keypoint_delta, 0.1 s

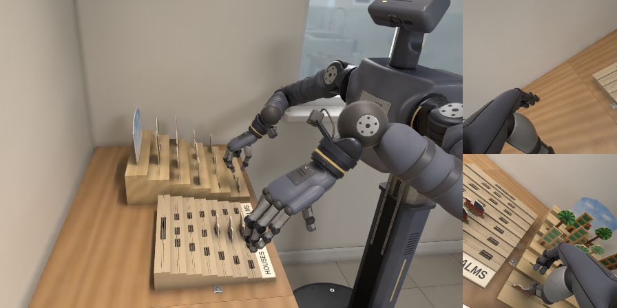R 57 608 1110, 0 100 -1, -99 0 -15, 20, tips 15 29 125, 24 64 126, 6 64 125, -10 40 66, -22 39 59. L 106 386 486, 0 100 0, 95 0 31, 96, tips 15 12 123, 21 -106 124, 4 -106 125, -13 -107 122, -28 -104 102. Base. Camera 1549, 2 45 89, 100 -6 0

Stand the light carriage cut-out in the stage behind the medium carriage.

R506516520500500501500500501i501499500m500500500r500500500l500500500 L500501499 B500500500
